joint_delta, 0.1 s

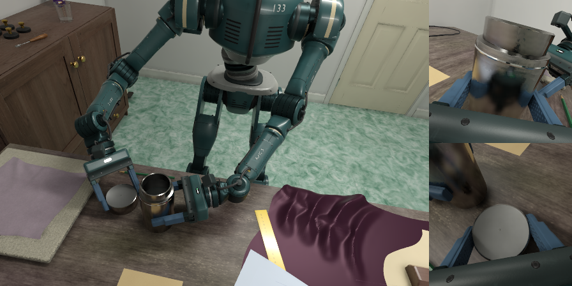R joints 27 39 -22 79 -107 58 -43, 582 -278 22, 51 51 -70, 71 -71 0, 79. L joints 48 -15 -28 26 -70 42 -106, 614 -176 62, 37 -92 -10, -93 -37 1, 79. Torso joints 374. Camera 977 -31 613, -75 -4 -66, -13 99 9

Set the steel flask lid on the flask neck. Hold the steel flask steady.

R514507500499522524479490 L500500500500500500500490
